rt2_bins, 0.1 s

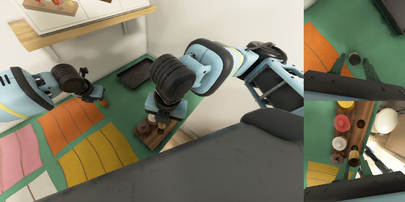R 333 -112 134, 0 0 -100, -58 -82 0, 29. L 581 126 59, 29 -12 -95, -37 -93 0, 49. Base. Head -19 54. Camera 196 -24 480, 55 -19 -81, -32 -95 0

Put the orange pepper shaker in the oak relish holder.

0 128 128 125 128 128 128 202 128 128 128 128 128 128 142 128 128 128 128 128
